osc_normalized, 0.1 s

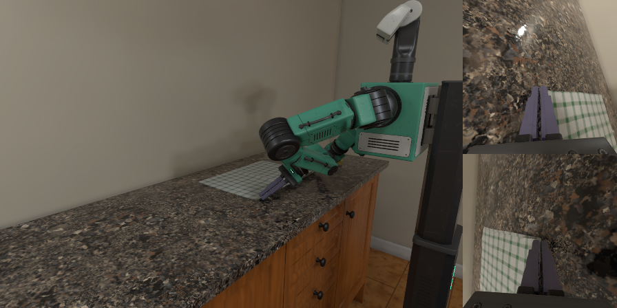R 380 -200 28, 63 -24 -74, -76 0 -65, 3. L 376 237 25, 50 61 -61, 77 1 64, 3. Camera -171 1014 405, 65 -72 -24, -75 -67 0

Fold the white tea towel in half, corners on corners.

[0.014, 0.004, 0.009, 0.000, 0.000, 0.000, 0.56, 0.017, -0.003, 0.007, 0.000, 0.000, 0.000, 0.69]
